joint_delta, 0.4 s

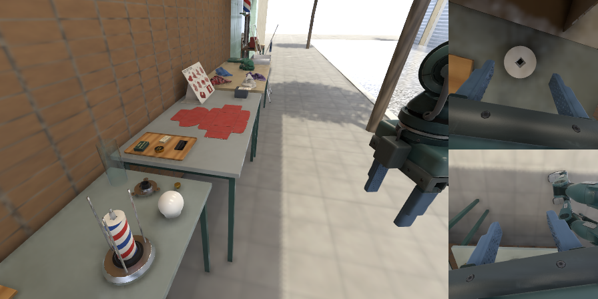R joints -2 140 5 125 -45 66 123, 330 -310 431, -1 0 -100, -100 9 1, 64. L joints 77 86 -140 53 -35 61 14, 176 661 82, -10 -29 -95, -95 30 0, 78. Torso joints 456. Base. Head -8 32. Camera 118 -12 685, 84 -12 -53, -14 -99 0

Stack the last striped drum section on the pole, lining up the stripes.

R502500499501499500500500 L306427586439625464456497 B500500500
